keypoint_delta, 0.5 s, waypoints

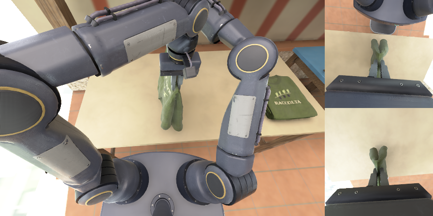R 35 350 504, 0 100 0, 100 0 6, 7. L 48 351 302, -1 100 0, -100 -1 -6, 8. Base. Camera 732, 0 86 52, 100 0 0

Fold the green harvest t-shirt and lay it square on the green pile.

R520492511499500505490501497 L486492511503500503494500495
